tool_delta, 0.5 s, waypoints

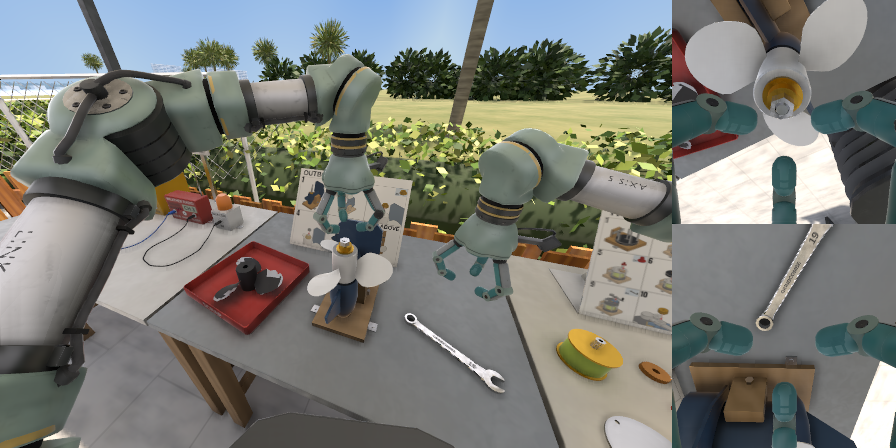R 261 331 321, 0 100 0, -75 0 -67, 46, tips 0 -31 133, 27 16 133, -26 16 133. L 21 244 387, 0 100 0, 93 0 -36, 40, tips 0 28 132, 24 -14 133, -25 -14 132. Base. Camera 535, 0 52 85, 100 0 0

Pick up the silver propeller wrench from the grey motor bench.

R463492582500500383501t500500500i500500500m500500499 L500500500500500500499t500500500i500500500m499500500 B500500500
